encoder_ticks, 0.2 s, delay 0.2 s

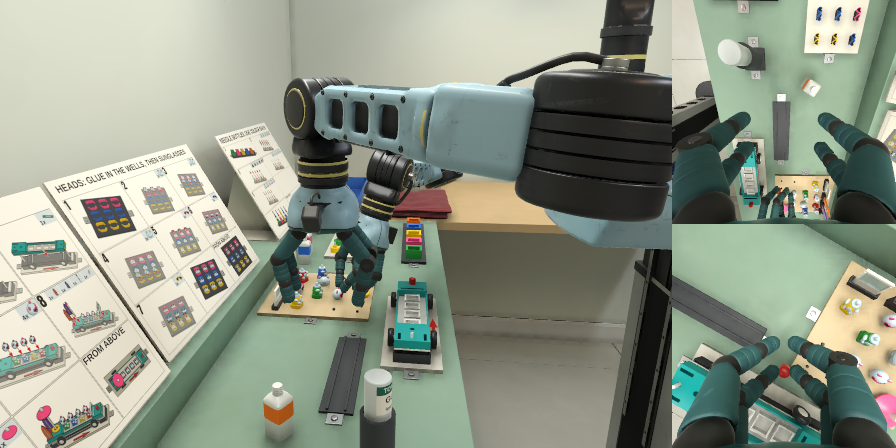R joints 59 28 -74 111 -129 86 -45, 457 -16 90, 30 17 -94, 51 -86 0, 7, tips 19 -12 131, 19 12 131, -19 14 132, -19 -13 132. L joints 101 61 -96 109 -84 92 49, 453 258 202, 0 0 -100, 100 2 0, 69, tips 19 43 131, 19 -43 131, -19 -43 131, -19 43 131. Torso joints 673. Base. Camera 345 814 450, 16 -95 -28, -99 -16 -1
2723,2369,1211,3307,575,3021,1532,7,19,-12,131,19,12,131,-19,14,132,-19,-13,132,3199,2746,959,3287,1097,3095,2600,69,19,43,131,19,-43,131,-19,-43,131,-19,43,131,673,0,0,2048

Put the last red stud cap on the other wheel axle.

2733,2175,1152,3274,520,3097,1677,7,19,-12,131,19,12,131,-19,9,130,-19,-9,130,3199,2746,959,3288,1097,3095,2600,70,19,43,131,19,-42,131,-19,-43,131,-19,43,131,673,0,0,2048
